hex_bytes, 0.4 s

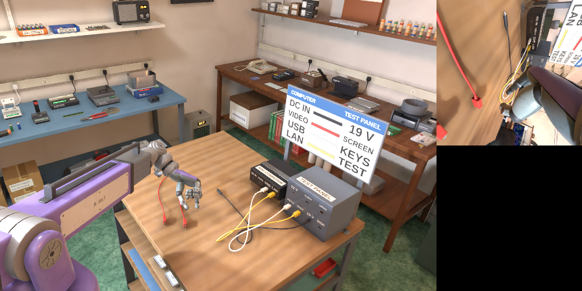R -77 751 862, 18 62 -76, 94 11 31, 7, tips 15 29 122, 16 66 123, 7 36 87, -8 31 78, -18 32 70. Base. Camera 825, 1 50 86, 100 -2 0

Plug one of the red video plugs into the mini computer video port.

8A47078D68639999CAEC9800800800800800800800800800800800800800800800800800800
